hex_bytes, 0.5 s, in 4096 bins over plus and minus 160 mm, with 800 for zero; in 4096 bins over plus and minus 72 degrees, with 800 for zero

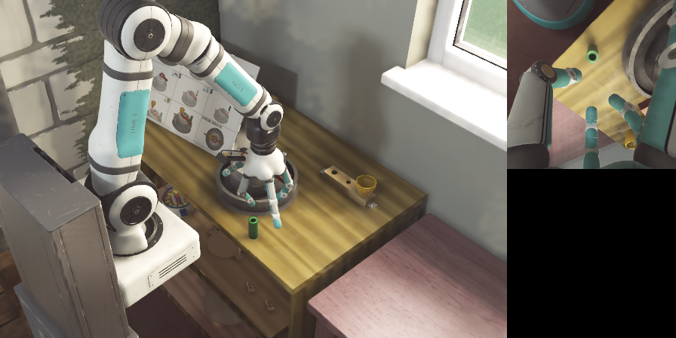R 21 1055 1114, 1 100 -2, 83 0 56, 52, tips 0 -34 146, 112 -36 129, 20 28 146, -20 28 146, -106 -34 136. Base. Camera 1199, 0 66 76, 100 0 0

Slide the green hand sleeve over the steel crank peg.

8AD72FADB7F581580DAC7800800800800800800800800800800800800800800800800800800
